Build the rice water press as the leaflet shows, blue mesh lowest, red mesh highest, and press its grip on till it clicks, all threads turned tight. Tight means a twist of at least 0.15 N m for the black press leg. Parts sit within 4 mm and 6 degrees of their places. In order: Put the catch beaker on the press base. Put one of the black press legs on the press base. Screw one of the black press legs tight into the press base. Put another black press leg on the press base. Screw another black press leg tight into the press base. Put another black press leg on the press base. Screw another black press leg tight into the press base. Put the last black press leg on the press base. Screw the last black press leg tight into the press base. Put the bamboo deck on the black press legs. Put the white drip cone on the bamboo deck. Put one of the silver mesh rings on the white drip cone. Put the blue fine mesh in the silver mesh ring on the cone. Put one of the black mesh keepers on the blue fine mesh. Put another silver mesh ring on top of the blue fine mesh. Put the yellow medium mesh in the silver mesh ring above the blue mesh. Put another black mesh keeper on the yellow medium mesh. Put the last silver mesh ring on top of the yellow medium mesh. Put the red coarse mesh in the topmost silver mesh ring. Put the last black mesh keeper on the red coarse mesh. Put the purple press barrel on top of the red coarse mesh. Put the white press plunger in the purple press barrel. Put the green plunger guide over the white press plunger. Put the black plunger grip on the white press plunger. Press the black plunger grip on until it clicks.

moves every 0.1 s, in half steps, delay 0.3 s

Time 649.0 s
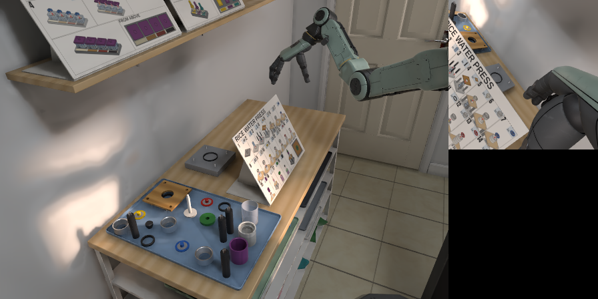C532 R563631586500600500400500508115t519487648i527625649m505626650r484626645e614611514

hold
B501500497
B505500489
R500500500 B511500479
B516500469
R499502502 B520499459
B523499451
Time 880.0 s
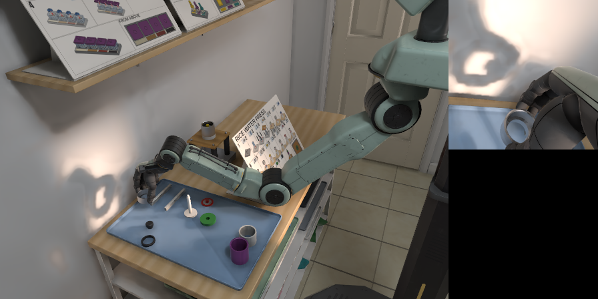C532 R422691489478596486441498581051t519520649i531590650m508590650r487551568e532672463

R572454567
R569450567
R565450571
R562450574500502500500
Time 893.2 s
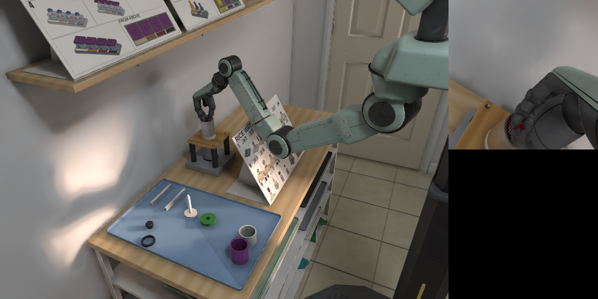C532 R473660569501600501416500555005t519541648i530563649m508567649r487550572e546660512

R500498500t500499500i500500499m500501500
R500496500i500501500
R500494500t500499500i500502500m500501500
R500492500t500498500i500502500m500501500
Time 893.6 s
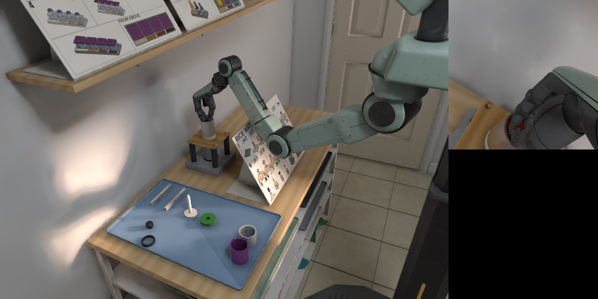C532 R473660569501600501416500555005t519541648i530563650m508567650r487550572e546660512

R500486500t500498500i500502500m500502500
R500466500
R500448500i500505500m500503500r500499503
R500448500t500501500i500505500r500499505
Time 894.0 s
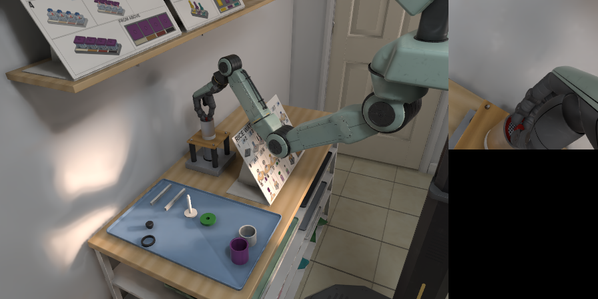C532 R473659569501600501416500555008t519540648i530565649m508568650r487550572e546660512

R500456500t500502500i500505500r500499506
R500474500i500503501
hold
Rr500500501
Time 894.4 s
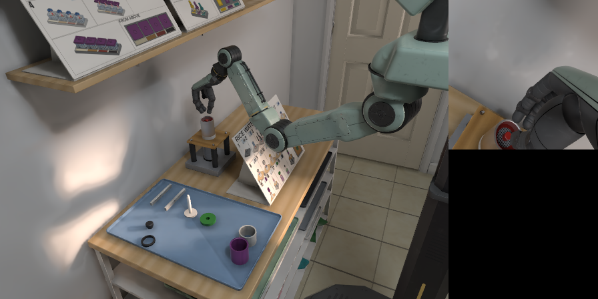C532 R473650569501600501416500555013t519538648i530569649m508571650r487549575e543654515

Rr500500501
hold
Rt500494502i500508502m500497497
Rt500479503i498525503m499485483
Rt500461502i496540502m499479461
Rt501456498i493541497m500488452
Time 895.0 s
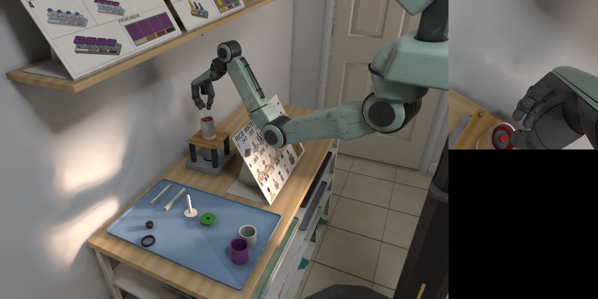C532 R473646569501600501416500555013t519540649i530573650m508572650r487548580e542652516

Rt501467496i494528495m501498461
Ri493513496m501501479
hold
hold
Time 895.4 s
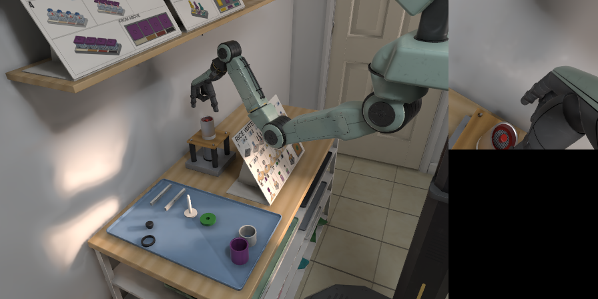C532 R473646569501600501416500555068t519498650i525617651m507552603r487548580e542652516

R497510472t500505501i499499500
R494522444t500509501i500495501
R486534422t500511501i500492502
R479540410500500503500t500511500i500491501
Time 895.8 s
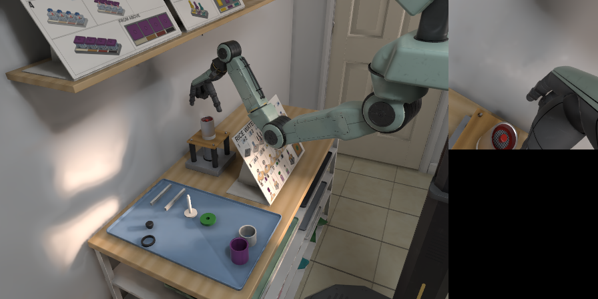C532 R473647569501600501416500555082t520487648i520625648m508552590r487548580e542652516

R475544406t500510500i500490501
R473544407t500511500i500490500
R471544410t500509498i500490500
R468544410t500510491i500490497
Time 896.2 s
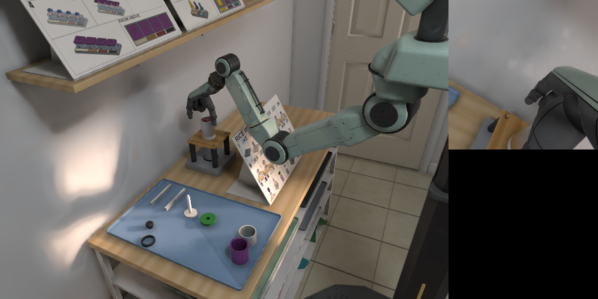C532 R470655551499600501417499555063t520501649i520615650m508552590r487548580e542662505

R465544410t501511483i500490491
R463544411t501508484i501490486
R463544411i500496492
R462544413t500501497i501497492
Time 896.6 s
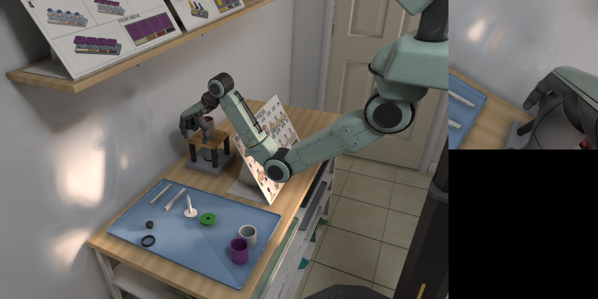C532 R463664531499600501417499555042t520515644i520601649m508552590r487548580e541671491

R459546413500498503500t498501500i501498495
R459546413t500501500
R458546414i500499498
R456546416499500499500t501500500
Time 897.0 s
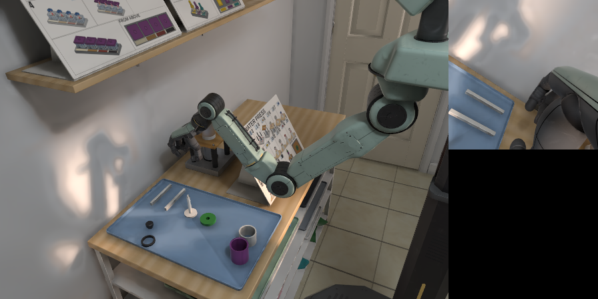C532 R455674511499600501416499555032t521521631i521593636m508552590r487548580e541676478

R456546416
R456546416
R455546417
R455546420
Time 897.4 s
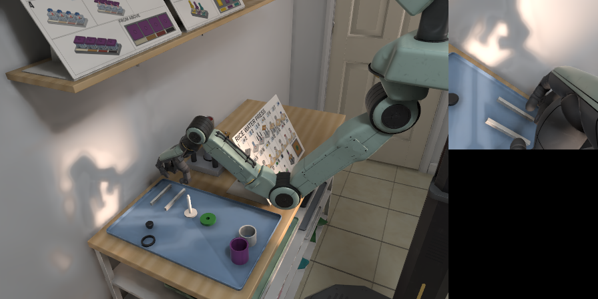C532 R445685492500600501416499554030t521522631i521591632m508552590r487548580e541679467

R454548419
R452550420499500501500
R454550424
R458550431
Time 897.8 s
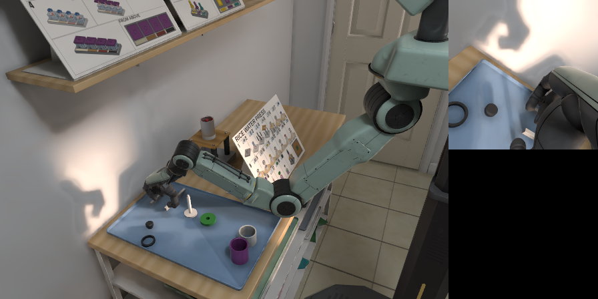C532 R436695473500600501416499555030t521522631i521591632m508552590r487548580e539679458

R467544448499502501500
R478536468
R488520486499500501500
R497504497
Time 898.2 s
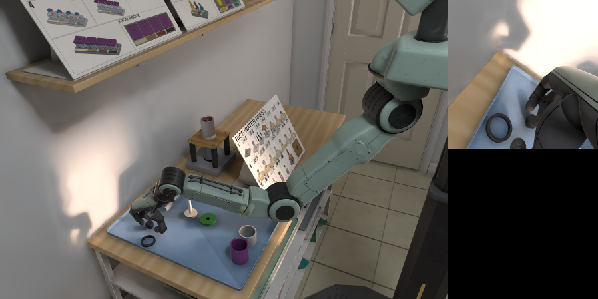C532 R426707457500600500416500555030t521522631i521591632m508552590r487548580e536676450

hold
R501500501
hold
hold
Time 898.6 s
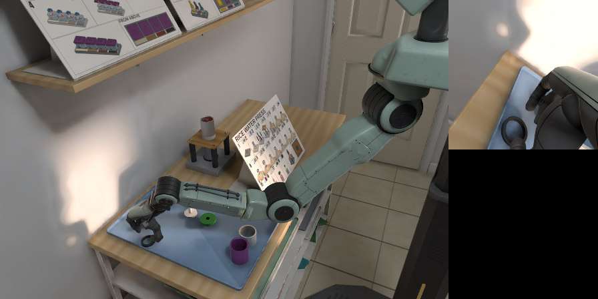C532 R424710454500600500417500555030t521522631i521591632m508552590r487548580e535675448

R500512503
R501526504
R503532503
R501528501
R500516500
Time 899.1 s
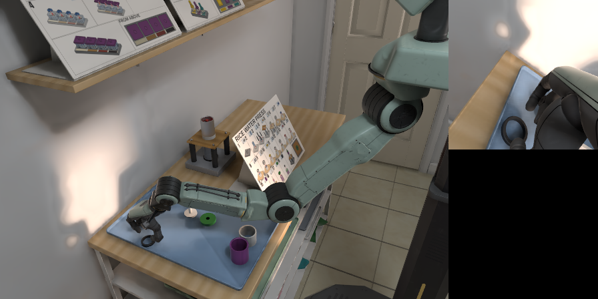C532 R424711454500600500416500555030t521522631i521591632m508552590r487548580e535675448

R500504500
hold
hold
Rt501503498i501497498
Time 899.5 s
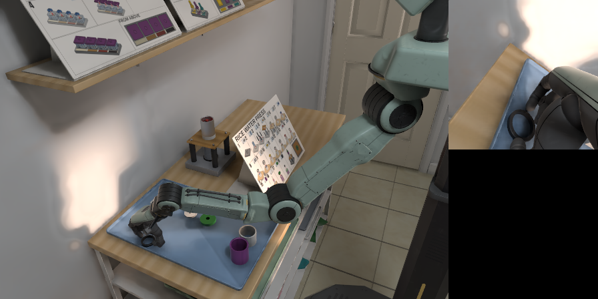C532 R424717455500600500417500555030t521522631i521591632m508552590r487548580e536676448

Rt501504498i501495498
Rt501504498
Ri500496500
Ri500495500
Ri500499500
Rt500503499i500497499m500500498r500500498
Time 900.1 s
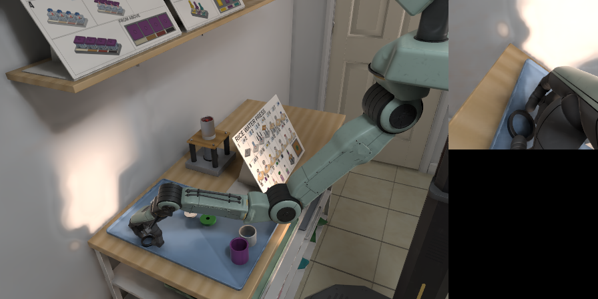C532 R424717455500600500417500555025t522525629i522587630m508552590r487548580e536676448

Rt500504499i501497498m500499496r500500496
R500496500t500505499i501495498
R500492500m500500496r500500496
R500484500m501500496r500500497
R500474500m501500496r500500497
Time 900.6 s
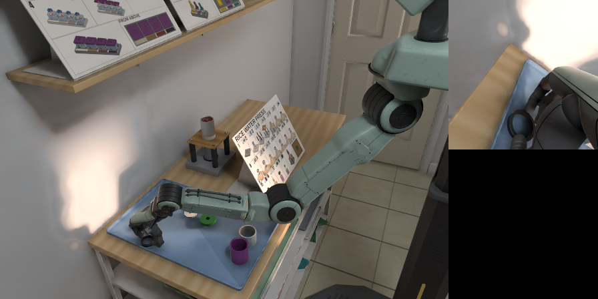C532 R424717454500600500417500555024t522526629i522586631m508552588r487549578e536676448

R500476500m500500496r500501497
R500488500
Rm500501497r500501497
hold
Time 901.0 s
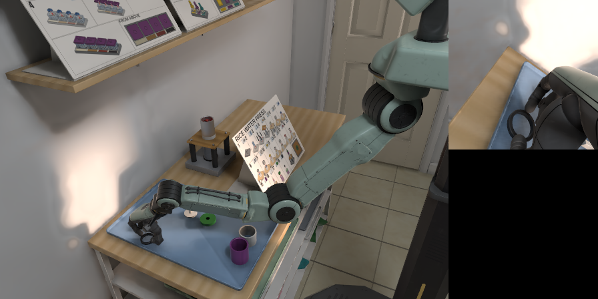C532 R424713454500600500417500555024t522526629i522586631m508552583r487549573e536676448

hold
R509476517
R519454535
R530444555
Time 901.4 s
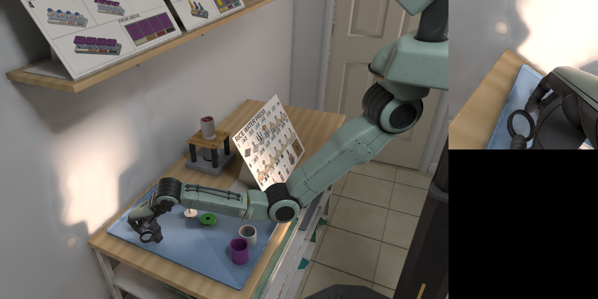C532 R424712454500600500417500555024t522526629i522586631m508552579r487550570e535675448

R539444572
R545444580
R546446581
R546448581501500499500
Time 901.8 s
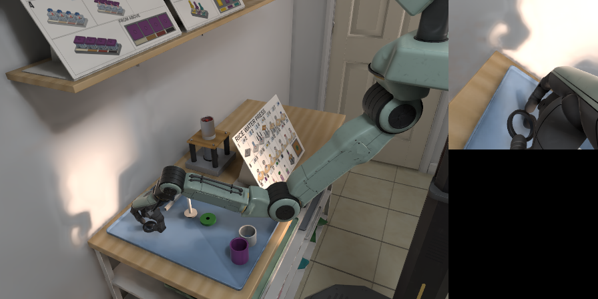C532 R428704461499600500417499555024t522526629i522586631m508553579r487550569e537677451

R546446581
R546446581
R545448583
R545448583
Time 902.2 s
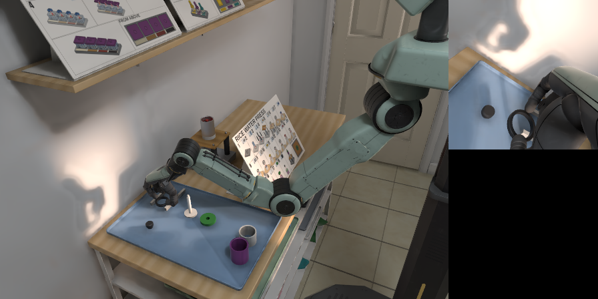C532 R438692479499600500416499555024t522526629i522586631m508553579r487550569e539679459

R546446584500502500500
R544448584
R541452584
R539454589
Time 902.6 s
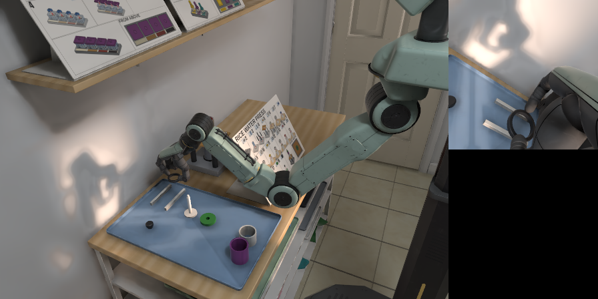C532 R448680497499600500416499555024t522526629i522586631m508553579r487550569e540678469

R538454590
R537458591
R535462593
R534464594501500499500
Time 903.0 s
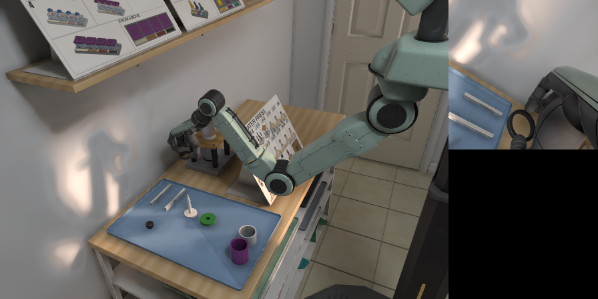C532 R457669517498600500417499556024t522526629i522586631m508553579r487550569e540675481

R532468596
R530474599
R528478600500500500500
R527484599
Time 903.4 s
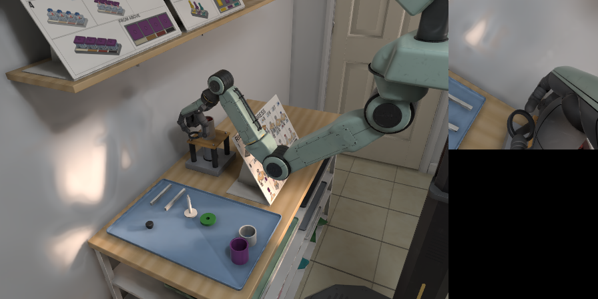C532 R465660537499600500417499555024t522526629i522586631m508553579r487550569e540668495

R527494593500500500500
R519506572
R512512548
R505510524
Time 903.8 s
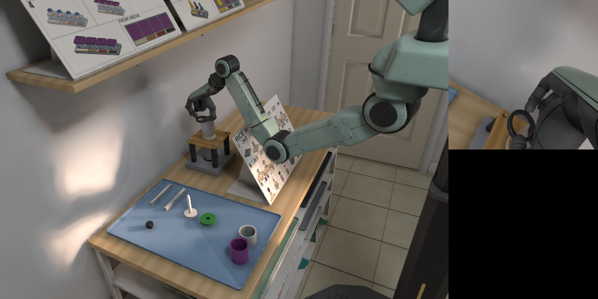C532 R471655559500600500417500555024t522526629i522586631m508553579r487550569e543661508

hold
hold
R500500497
hold
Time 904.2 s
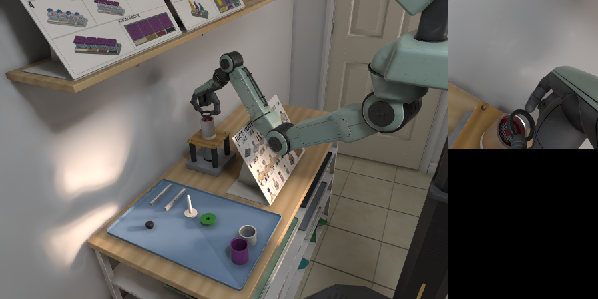C532 R474657571500600500417500555024t522526629i522586631m508553579r487550569e546658514

hold
R501514496
R501526493
R500526494
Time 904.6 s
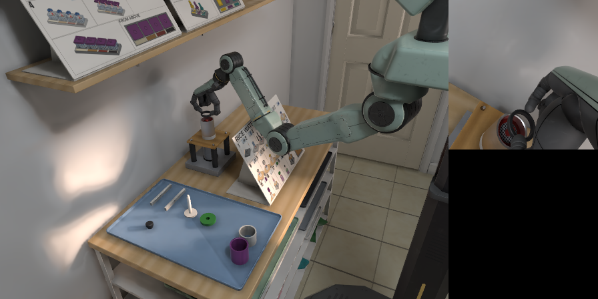C532 R474657571500600500417500555024t522526629i522586631m508553579r487550569e546658514

R500516497
hold
R500502500
hold
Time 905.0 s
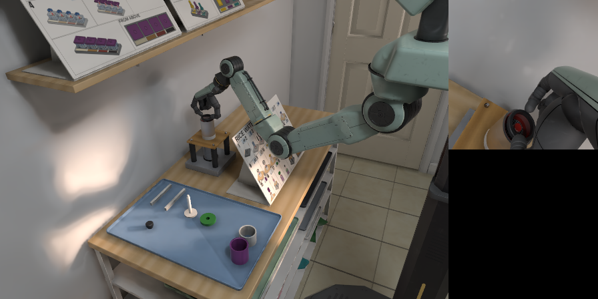C532 R474661570500600500417500555024t522526629i522586631m508553579r487550569e547661512

hold
R500498500t500504499i501496499m500501499r500501500
Rt500501500i500499500m500501500
R501498499t500499500i500501500m500499500r500499500
R501498499m500499501r500499500
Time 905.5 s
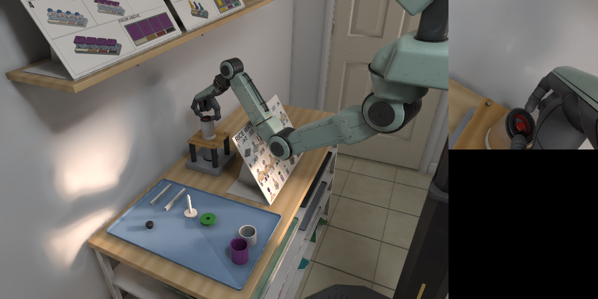C532 R474662570500600500417500555024t522526629i522586631m508553579r487550569e548662512

R500496500t500498500i500502500
R500494500i500502500m500500505r500499504
R500492500m500500507r500499507
R500486500m500500508r500499507
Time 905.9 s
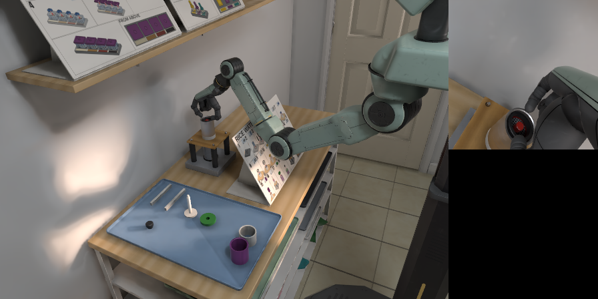C532 R474662570500600500417500555025t522525629i522587631m508552579r487550569e548662512

R500474500t500500499m500500506r500500506
R500464500
R500464500
R500472500499500499500r500500501
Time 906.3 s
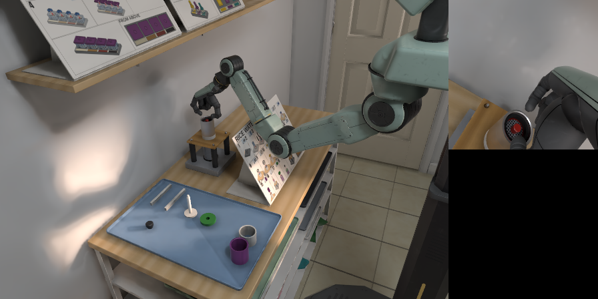C532 R474659570500600500417500555027t522524629i522588631m508552587r487548576e547661512

R500484500
hold
hold
hold
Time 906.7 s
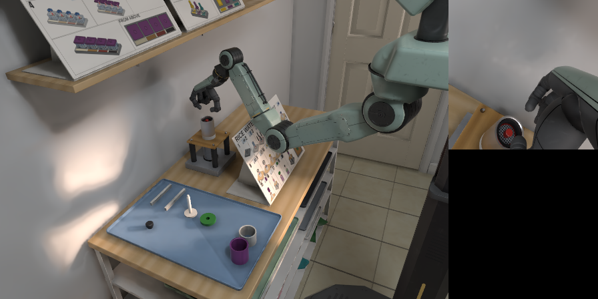C532 R474652570500600500417500555027t522524628i522588631m508552589r487548579e545656514

hold
Rt500498504i499504506m499500505
Rt500489515i501516516m498503525
Rt499475519i504528518m498527549
Rt501468514i507528511m500564553
Rt498475504i507518502m501562533
Rt498488499i505507499m502543511
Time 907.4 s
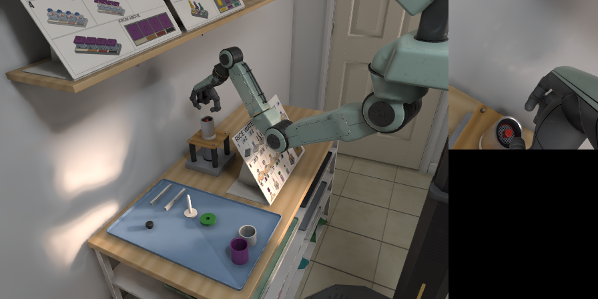C532 R474652570500600500417500555033t522520634i522595639m507551597r487548579e545656515

Rt497496499i503502499m501520500
Ri501504499
hold
hold
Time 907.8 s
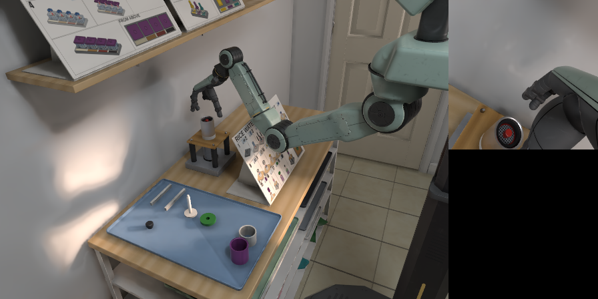C532 R474652570500600500417500555111t521489648i529621650m507616650r487548579e545656515

R494498472501494501500t500502501i500499500m500498500
R486496442503490503500t500505501i500494500m500495500
R483504417503486506500t500508501i500492500m500491500
R482512404503482506500t500510501i500491499m500490500
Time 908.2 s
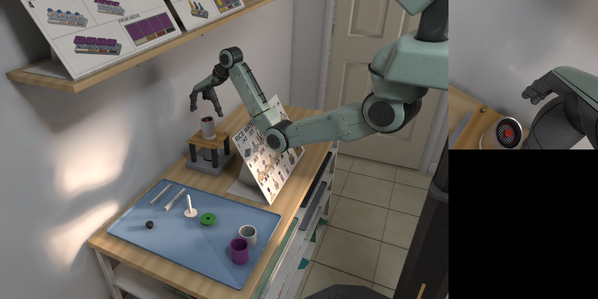C532 R474652570500600500417500555115t519487647i530624650m508625650r487548579e545656515

R485524401501482504500t501510500i500491499m500489500
R487530401500482503500i500496500m500495500
R492534400500482503500t500504498i500496500m500495500
R494534400500484503500t500503498m500496500
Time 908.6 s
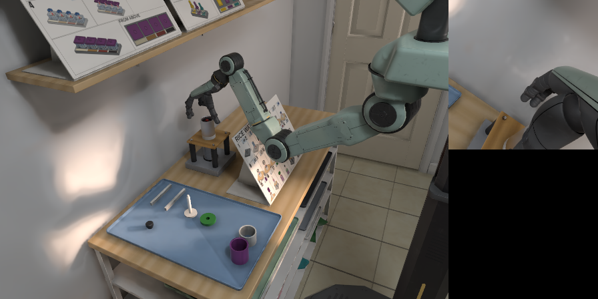C532 R471653553496600502411496546102t519494648i530614650m508617650r487548579e544663507

R500536402500484500500t500501500
R504540404499484499500t500503500i500498500m500499500
R509540405497486500500t500501500i501500500
R513538404497488500500
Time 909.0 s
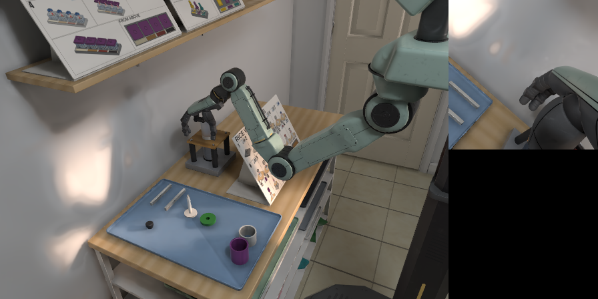C532 R469660531493600503406493534086t520503648i530608650m508609650r487548579e546673494

R516538404499488499500
R519538404499488499500
R523536405499490499500m500499500
R526534405499490499500
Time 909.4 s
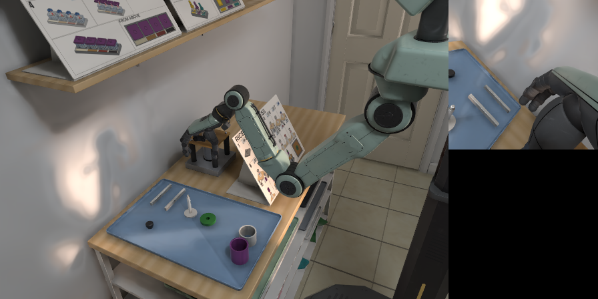C532 R471669510493600502403493524083t520505648i531607650m508608650r487548579e551683482

R528532405500492497500
R530530406499492496500
R533530406497492497500
R536528406497494497500
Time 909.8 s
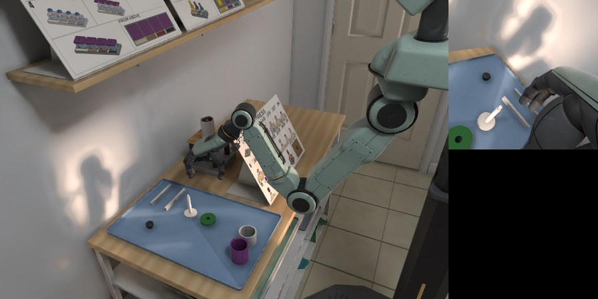C532 R476677488493600501402493516083t520505648i531607650m508607650r487548579e559691470

R538526406499494496500
R540524408499494496500
R540522408499496496500
R541522409499496496500
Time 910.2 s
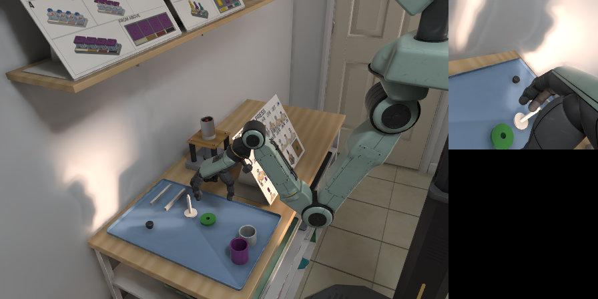C532 R483684467495600501401495511083t520505648i531607650m508607650r487548579e568696460

R544520412499496496500
R543520419
R534518436500498497500
R523518456
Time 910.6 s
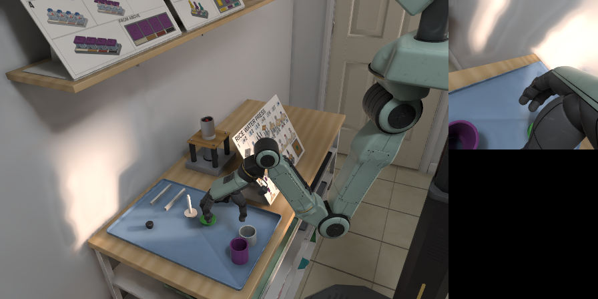C532 R493689447498600500400498508083t520505648i531607650m508607650r487548579e578700452

R511510477497498497500
R503504494
hold
hold
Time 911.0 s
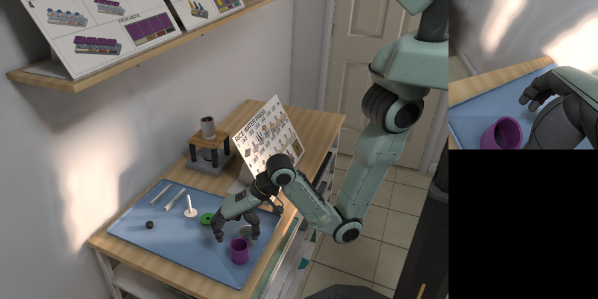C532 R501693432499600501400499506083t520505648i531607650m508607650r487548579e585701448

R501510501t500503500i500498500m500498500
R503522503t500506500i500494500m500495500
R503532503
R501534501t500506500i500494500m500495500
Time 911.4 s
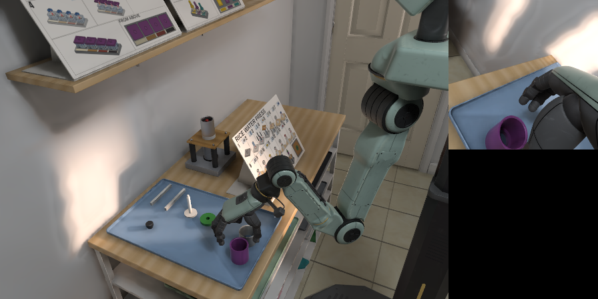C532 R501693431500600500400500506083t520505648i531607650m508607650r487548579e586701448

R500530500t499505500i500494500m500495500
R500524500t499505500i500495500m500495500
R500514500t500505500i500495500m500495500
Rt500504500i500495500m500495500
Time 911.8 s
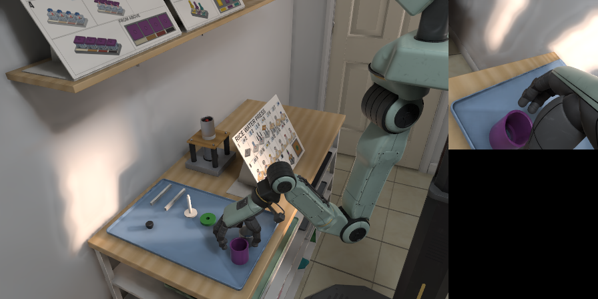C532 R502700432500600500400500506072t520511648i531601650m508602650r487548579e591702450

Rt500504500i500495500m501495500
Rt500504500i500495500m501495500
Rt500504500i500495500m500495500
Rt500499500i500499500m500495500
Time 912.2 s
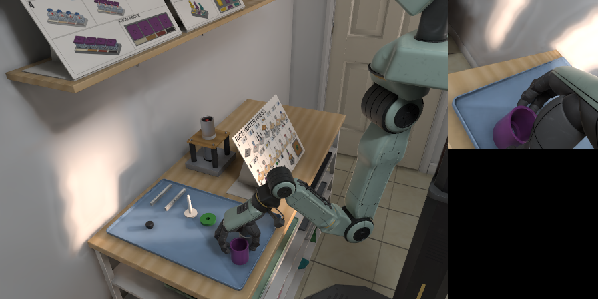C532 R502703432500600500400500506059t520517648i531594650m508596650r487548579e594703450

Rt500503500i499499500m500499500
R500498500t501508499i499497499m500498499r500500498
R500494500t501514498i499495499m500496498r500500496
R500488500i500494499
